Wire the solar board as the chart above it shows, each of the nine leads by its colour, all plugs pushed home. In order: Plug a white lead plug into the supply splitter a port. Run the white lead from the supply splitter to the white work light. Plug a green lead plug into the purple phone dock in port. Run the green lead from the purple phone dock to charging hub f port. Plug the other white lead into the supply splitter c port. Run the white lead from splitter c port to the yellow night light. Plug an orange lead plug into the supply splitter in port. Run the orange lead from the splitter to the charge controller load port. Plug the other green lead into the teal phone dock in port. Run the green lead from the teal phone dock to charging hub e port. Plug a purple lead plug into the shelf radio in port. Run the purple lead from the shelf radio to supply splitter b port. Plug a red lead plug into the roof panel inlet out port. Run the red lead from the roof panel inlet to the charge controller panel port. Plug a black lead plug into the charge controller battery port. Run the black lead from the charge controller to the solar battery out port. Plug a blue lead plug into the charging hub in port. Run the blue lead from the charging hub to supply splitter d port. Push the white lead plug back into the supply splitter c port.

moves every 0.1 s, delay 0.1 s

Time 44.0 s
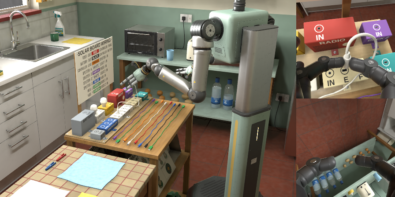C522 R565706834473582551418453532027t500476629i523603629m500521631r477603629e661671840 L469696797440569539554499584005t500514629i523423645m500491632r477421645e566683714

L470493467499483500500e463490475
L469495466498483502500t500492496m500512493e462487474
L470497466498483502500t500491495m500514491e464485477
L471499467499483502500t500493496m500511493e463482478
L471500468499483502500m500512493
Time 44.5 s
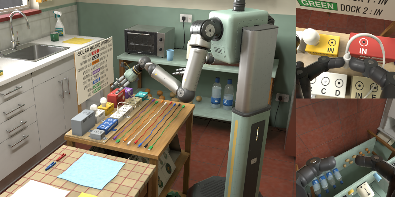C522 R564706834473582551418453532027t500476629i523603629m500521631r477603629e661671840 L452694779430570518526501597005t500514629i523423645m500491632r477421645e550678704

L472502469499484502500m500511493
L472504471499483503500
L474506473499483504500
L475507473499484504500t500492496m500512493
L477510475499484504500t500493496m500511493e473484501
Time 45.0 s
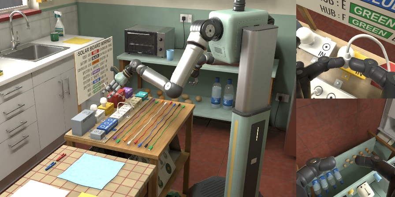C522 R564706834473582551418453532027t500476629i523603629m500521631r477603629e661671840 L436696762425566494494502600005t500514629i523423645m500491632r477421645e532668697

L479511478499484504500m500512493e474485506
L481513480500484504500t500491495m500514491e478489512
L484515483500484504500t500492495m500513492
L488514487500487504500t500493496m500511493
L492509492500491503500m500512493
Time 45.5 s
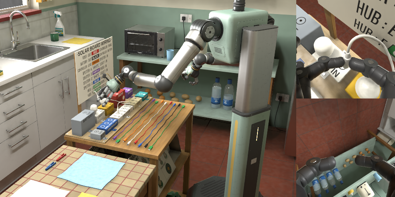C522 R564706834473582551418453532027t500476629i523603629m500521631r477603629e662671840 L423704749426561470463501593005t500514630i523423645m500491632r477421645e520662701

L498504496m500511493
L501500499
hold
hold
hold
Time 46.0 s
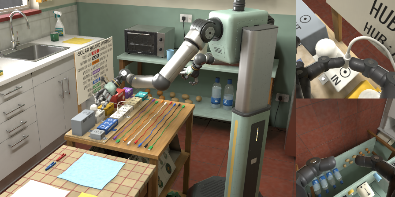C522 R565706834473582551418453532027t500476629i523603629m500521631r477603629e662671840 L421707747427559465456500590005t500514630i523423645m500491632r477421645e518661704

hold
L501501500501494499500
L501503500502488498500
L501503501503486498500
L501503501503486497500
L501503500503485497500
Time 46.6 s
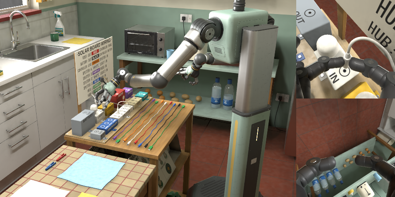C522 R565706834473582551418453532027t500476629i523603629m500521631r477603629e662671840 L421708747433561458446499584005t500514630i523423645m500491632r477421645e515660711

L502503500502485497500
L502503500502486497500
L501503500503487498500
L499505499502492499500t500492495m500512493
L497508499t500491494m500514491
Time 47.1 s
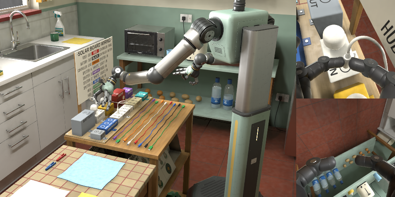C522 R565706834473582551418453532027t500476629i523603629m500521631r477603629e662671840 L422711747451567445424498565005t500514630i523423645m500491632r477421645e511659723

L497507498t500490494m500516490
Lt500489492m500518488
Lt500492495m500513492
Lt500493495m500511493
hold
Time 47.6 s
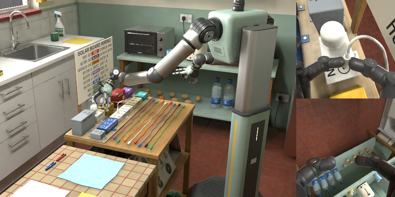C522 R564706834473582551418453532027t500476629i523603629m500521631r477603629e661671840 L421714747453568444423498563005t500514630i523423645m500491632r477421645e511659726

hold
L501499500
L501500500499500500500
L501502499498501500500
L501502498498501500500
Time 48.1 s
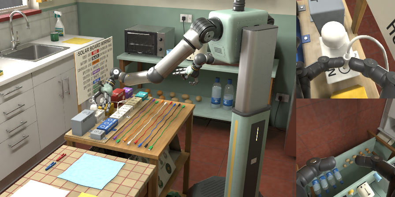C522 R564706834473582551418453532027t500476629i523603629m500521631r477603629e661671840 L421714747453568444423499563005t500514630i523423645m500491632r477421645e511659727

L501502498
L501501499
L501502500
L501502500
L502500500m500512493
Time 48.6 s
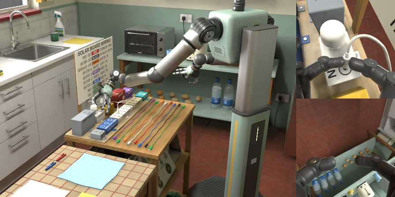C522 R564706834473582551418453532027t500476629i523603629m500521631r477603629e662671840 L421716746453567443423500564005t500514630i523423645m500491632r477421645e512660728

Lt500491494m500514491
Lt500490493m500516490
Lt500489492m500518488
L502500501
L504500502t500489493m500517489
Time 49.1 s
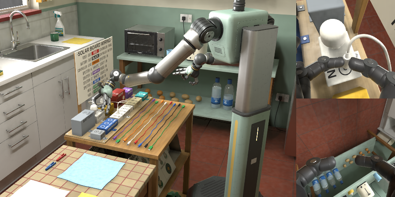C522 R564706834473582551418453532027t500476629i523603629m500521631r477603629e661671840 L421716746452567443423500564005t500514630i523423645m500491632r477421645e512660728

L505500504t500490494m500516491
L505501504501500499500t500491494m500515491
L505501504m500514492
L505501504m500513492
L504501503501500500500t500492495
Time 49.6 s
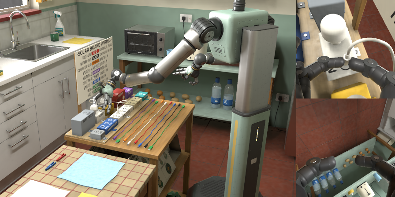C522 R565706834473582551418453532027t500476629i523603629m500521631r477603629e661671840 L422716748453568443423500564005t500513629i523423645m500491632r477421645e512660728

hold
Lm500513493
Lm500512493
hold
Lt500489492i500497499m500518488r500499499
L501500499501500499500t500485489m500524482
L501501499i500499499r500500499
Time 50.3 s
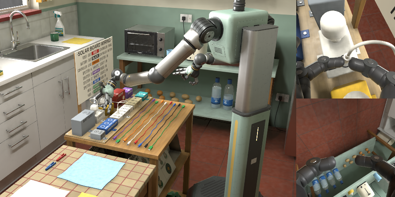C522 R565706834473582551418453532027t500476629i523603629m500521631r477603629e661671840 L423717749453568444423499564005t500513629i523422645m500491632r477421645e512660729

L502502500t500484489i500501500m500525482r500501500
L503503500
L502505500
L501505500
hold
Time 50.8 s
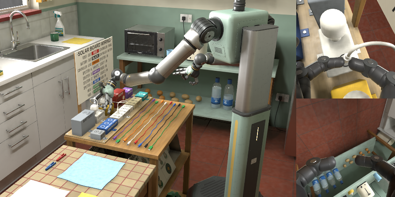C522 R565706834473582551418453532027t500476629i523603629m500521631r477603629e661671840 L423717749453569445423499564005t500513630i523422645m500491632r477422645e513661729

hold
L501501499t500485489i500501501m500523484
L501499500t500489493m500517490
Lt500496498i500501500m500506497
Lt500501500i500500499m500501500
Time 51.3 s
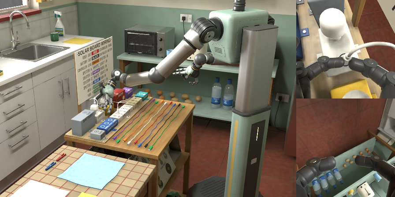C522 R564706834473582551418453532027t500476629i523603629m500521631r477603629e661671840 L423717749454569444423499564005t500513630i523422645m500491632r477422645e513661729

Li500499499m500499500
Lt500501500
Lt500502500m500498500
Lt500504500m500496500
Lt500504500i500492496m500494500r500492496
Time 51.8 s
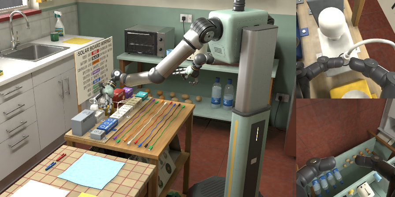C522 R564706834473582551418453532027t500476629i523603629m500521631r477603629e661671840 L423718749454569445423500564007t500514630i523422644m500490632r477422645e513661729

Lt500502499i500485492m500496499r500487493
Li500485492r500486492
Li500485490r500487491
L501494499t500499500i500489492r500489492
L500490498i500492494r500492494
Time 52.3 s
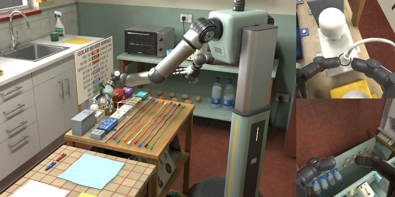C522 R564706834473582551418453532027t500476629i523603629m500521631r477603629e661671840 L423717749454569445423499564015t500517629i523406636m500485631r477408637e513661729

L500491496499500501500
L500495496r500496497
L500496497i500499499
L500497499
Le499499499
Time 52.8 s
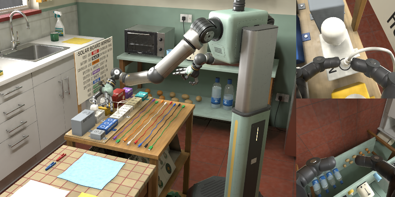C522 R564706834473582551418453532027t500476629i523603629m500521631r477603629e661671840 L422714748453568444423499564014t500517629i523399630m500485631r477398630e512659727

hold
hold
L500499500
L499499500t500498500m500502500
Lt500495500m500505500
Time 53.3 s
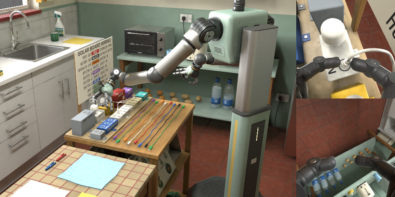C522 R564706834473582551418453532027t500476629i523603629m500521631r477603629e662671840 L421714748453568444423500564014t500517629i523399630m500485631r477398629e511659727

Lm500505500
Lt500496500m500505500
Lt500496500m500506500
Lt500500499m500503498
Lt500496496i500501501m500509494r500504503
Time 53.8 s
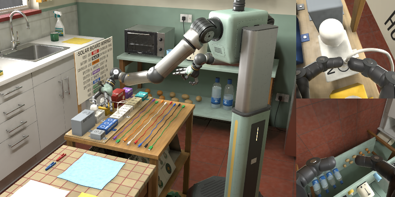C522 R565706834473582551418453532027t500476629i523603629m500521631r477603629e662671840 L421714748453568444423499564006t500513630i523399630m500489632r477398629e511659727

Lt500493494i500504503m500514490r500506505
Lt500491494i500507506m500515490r500506505
L502499499t500490494i500507506m500516490r500506505
L502501498i500506505r500506505
L503503499i500506504r500507505
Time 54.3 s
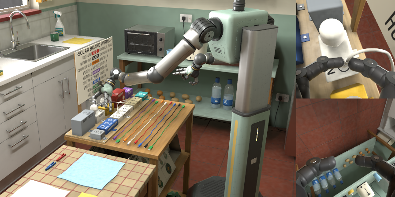C522 R564706834473582551418453532027t500476629i523603629m500521631r477603629e662671840 L421714748453568444423499564006t500513629i523404635m500490631r477404634e511659727

L503506500r500507504
Li500503502r500507504
Lr500507504
L502504499r500507504
Lr500507504
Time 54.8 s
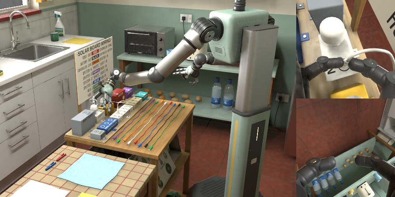C522 R565706834473582551418453532027t500476629i523603629m500521631r477603629e661671840 L421715748453568444423499564006t500513629i523414642m500490631r477414641e512660727

hold
hold
L503504498
L503504497
L503506497
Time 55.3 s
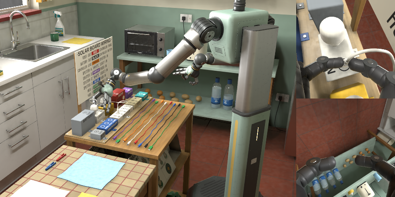C522 R565706834473582551418453532027t500476629i523603629m500521631r477603629e661671840 L421715748453568444423499564006t500513629i523413642m500490631r477420645e512660727

L503508497
L504510497
L504509498
L505510498
L505512498
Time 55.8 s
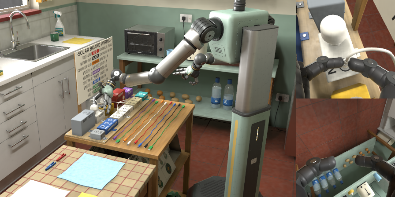C522 R565706834473582551418453532027t500476629i523603629m500521631r477603629e661671840 L422716747452568444423498564006t500513629i523413641m500490631r477421645e513660727

L505512498
hold
hold
hold
L502501498
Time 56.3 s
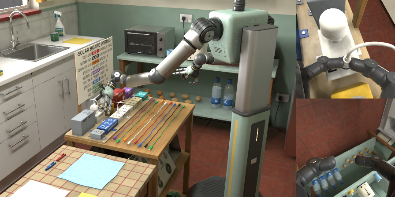C522 R565706834473582551418453532027t500476629i523603629m500521631r477603629e661671840 L422719748453568444423499564006t500514629i523413641m500490630r477421645e514661728

L501499500t500492496i500499499m500512494r500501500
Lt500497499i500499500m500504498r500501500
Lt500501500m500500499r500499500
Li500499499m500499500r500499500
Lt500502500
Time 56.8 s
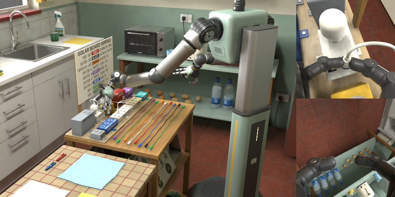C522 R564706834473582551418453532027t500476629i523603629m500521631r477603629e661671840 L422719748453568444423499564006t500514629i523414642m500490631r477421645e513661728

Lt500502500i500501501m500498500
Lt500504500i500502502m500496500
Lt500506500i500502501m500495500
Lt500504500i500497498r500497499
Lt500501500i500489493m500497500r500488493
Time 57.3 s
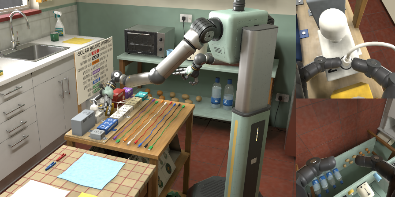C522 R564706834473582551418453532027t500476629i523603629m500521631r477603629e661671840 L422719748453568444423499564015t500519629i523416643m500486630r477420645e513661728

L502496501i500489492r500488492
L504487504500501500500t500502500i500491493m500495500r500484488
L506476507500504500500t500504500i500491493m500495500r500487490
L507471507501508500500i500493494
L507471505501512499500i500495496r500495496
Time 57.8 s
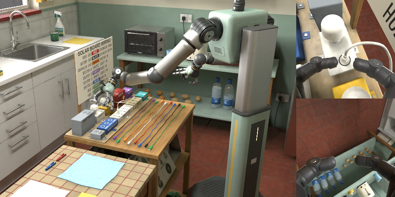C522 R564706834473582551418453532027t500476629i523603629m500521631r477603629e661671840 L424712750451568446426500567023t500521629i523401632m500480630r477402632e511659725

L505475504502515498500i500498498r500497498
L505479503502517497500i500497497m500499500
L508481501500517497500i500498498r500499499
L511484500497516497500i500497497
L514487498494515496500
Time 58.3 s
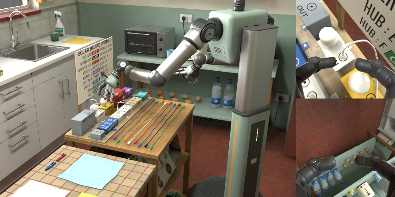C522 R565706834473582551418453532027t500476629i523603629m500521631r477603629e662671840 L427700752440571464450502586027t500523629i523400631m500479630r477398630e514659710

L516490496492514496500r500497497
L516493496490514496500r500496496
L514495497490514496500r500496496
L513495497490514496500
L513496498490514496500
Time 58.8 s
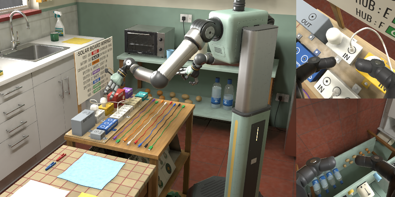C522 R564706834473582551418453532027t500476629i523603629m500521631r477603629e662671840 L434697751436571469476520595027t500523629i523400631m500478630r477401632e515656699

L513497498490514496500
L513497499490514496500
L513497499490514496500
L513498500489514496500
L513499500490514496500
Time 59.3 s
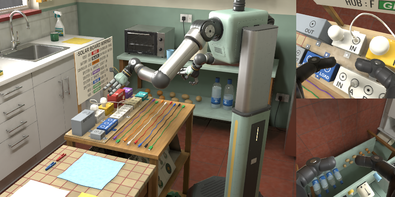C522 R564706834473582551418453532027t500476629i523603629m500521631r477603629e662671840 L441695751434570473504539592027t500523629i523400631m500478630r477401632e517654691

L514500499490514496500
L514500499490514497500
L514500500489514497500
L514501501490514496500
L515501500490514496500
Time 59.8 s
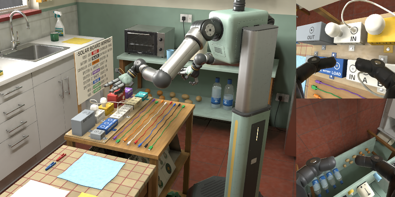C522 R565706834473582551418453532027t500476629i523603629m500521631r477603629e662671840 L448696751432569477530556577027t500523629i523400631m500478630r477401632e518651685

L515501500490513496500
L515501500490513496500
L516501500490514496500
L517501500490514496500
L517502499490514496500
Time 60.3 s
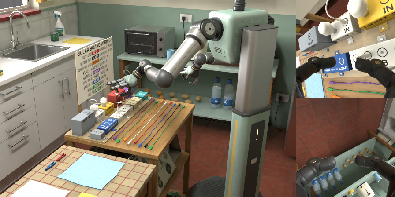C522 R564706834473582551418453532027t500476629i523603629m500521631r477603629e662671840 L456697751431570481552566554027t500523629i523400631m500478630r477401632e521649680

L517503499490514497500
L518503500490514496500
L518502500490514496500
L519502499490514496500e506497491
L519502498490514496500e506497492
